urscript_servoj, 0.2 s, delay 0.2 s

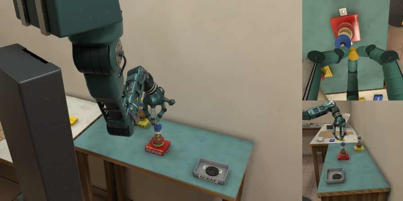R joints -37 20 89 -32 -84 -129, 474 222 171, 0 0 -100, -95 32 0, 15, tips 0 -15 152, 15 9 152, -13 7 152. Torso joints 825. Base. Camera -330 -638 949, 59 64 -50, 73 -68 -2
servoj([-0.6408, 0.3491, 1.5505, -0.5558, -1.4731, -2.2453])
rq_move(229)
set_thumb([0.000, -0.015, 0.152])
set_index([0.015, 0.009, 0.152])
set_middle([-0.013, 0.007, 0.152])
set_torso([0.825])
set_base([0.000, 0.000, 0.0000])

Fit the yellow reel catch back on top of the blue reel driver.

servoj([-0.6058, 0.3919, 1.4615, -0.5367, -1.4027, -2.2679])
rq_move(255)
set_thumb([0.000, -0.008, 0.149])
set_index([0.006, 0.004, 0.147])
set_middle([-0.003, 0.001, 0.147])
set_base([0.000, 0.000, 0.0001])
